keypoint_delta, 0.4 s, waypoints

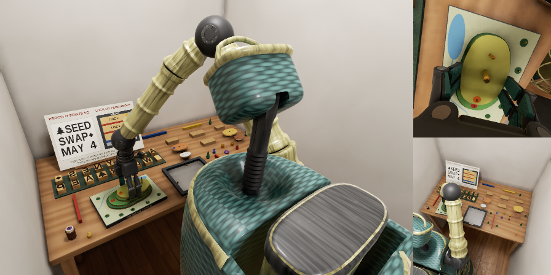R -284 681 760, 0 100 0, 62 0 -78, 83. Base. Camera 740, 2 49 87, 100 -5 0

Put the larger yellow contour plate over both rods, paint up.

R500503500492501509509500489 B500500500
